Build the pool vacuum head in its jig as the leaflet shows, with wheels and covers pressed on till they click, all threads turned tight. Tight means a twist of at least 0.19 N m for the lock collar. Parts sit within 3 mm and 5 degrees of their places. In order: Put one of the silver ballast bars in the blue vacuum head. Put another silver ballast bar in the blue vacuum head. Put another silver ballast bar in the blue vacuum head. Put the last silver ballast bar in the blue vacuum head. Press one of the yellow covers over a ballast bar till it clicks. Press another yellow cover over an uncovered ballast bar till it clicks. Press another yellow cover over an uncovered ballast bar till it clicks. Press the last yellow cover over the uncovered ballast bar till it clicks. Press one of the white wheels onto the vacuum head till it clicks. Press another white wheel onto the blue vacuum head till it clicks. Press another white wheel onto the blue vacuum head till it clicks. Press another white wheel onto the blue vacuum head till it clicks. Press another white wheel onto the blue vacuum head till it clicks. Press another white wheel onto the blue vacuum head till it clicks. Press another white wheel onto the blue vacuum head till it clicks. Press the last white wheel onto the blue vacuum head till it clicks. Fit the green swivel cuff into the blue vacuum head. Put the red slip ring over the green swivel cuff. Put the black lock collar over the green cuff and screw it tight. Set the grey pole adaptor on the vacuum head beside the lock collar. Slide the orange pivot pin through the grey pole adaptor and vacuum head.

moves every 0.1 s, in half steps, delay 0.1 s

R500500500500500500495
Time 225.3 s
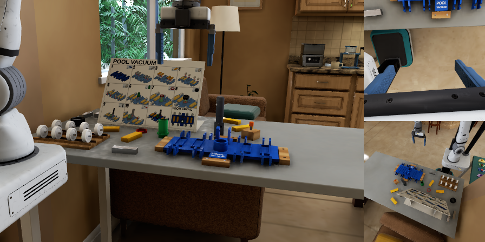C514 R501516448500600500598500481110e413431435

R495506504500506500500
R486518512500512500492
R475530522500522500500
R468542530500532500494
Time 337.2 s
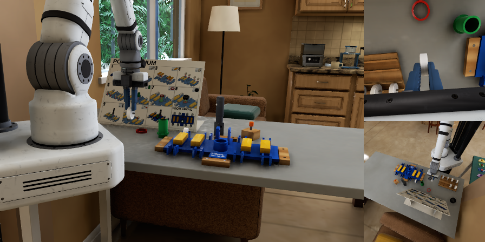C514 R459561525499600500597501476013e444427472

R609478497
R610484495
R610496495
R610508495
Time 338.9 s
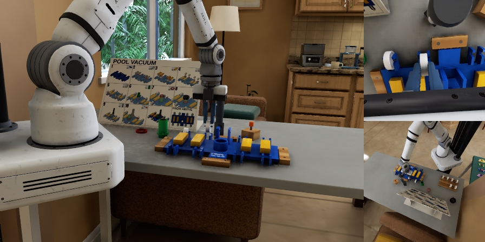C514 R524571522500600500597500476013e481443477

R500506500
R500514500
R500520500
R500522500
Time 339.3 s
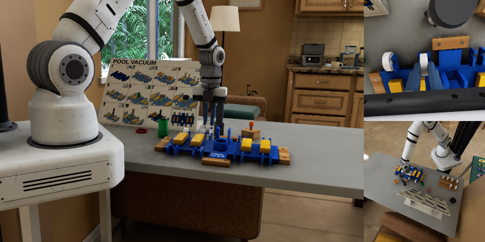C514 R524573522500600500597500476013e481444478

R500524500
R500524500
R500524500
R498522499
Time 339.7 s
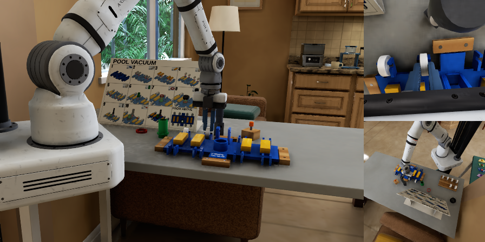C514 R524579522500600500597500476013e484447480

R500520500
R500516500
hold
hold
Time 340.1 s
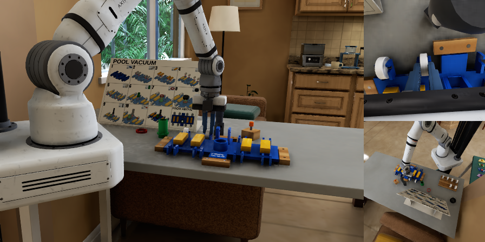C514 R524580522500600500597500476013e484448481

R500506500
R500498500
R500496500
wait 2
R500496500500500500510
hold
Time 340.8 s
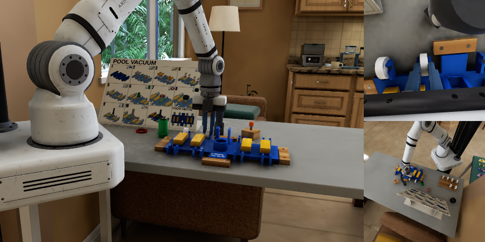C514 R524580522500600500597500476013e484448481

hold
hold
hold
hold
R494478499
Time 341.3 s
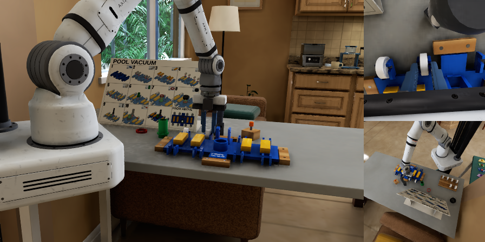C514 R524580522500600500597500476023e484448481

R484458500500500500513
R450450503
R413456507
R393464509
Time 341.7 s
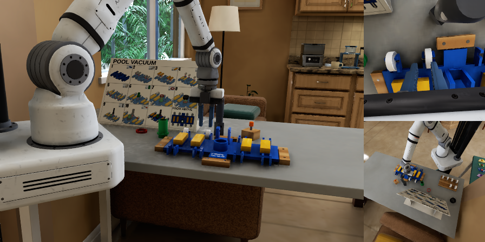C514 R516572523500600500597500476029e475440477

R389472507
R389480507
R387488507
R384494508
